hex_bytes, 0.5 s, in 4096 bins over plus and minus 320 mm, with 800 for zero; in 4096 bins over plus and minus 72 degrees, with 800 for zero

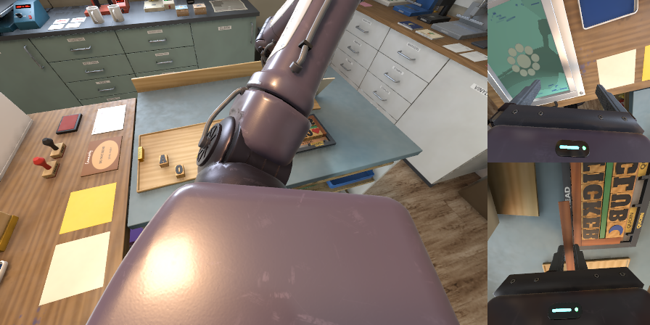R 99 484 610, 0 100 0, 29 0 -96, 17. L -458 387 -107, 0 100 0, 9 0 100, 110. Base. Head -85 53. Camera 1424, 0 80 60, 100 0 0

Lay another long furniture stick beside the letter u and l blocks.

9F8A368007FC7FB80CEB37FC7FC7FF800800800000800800800800800
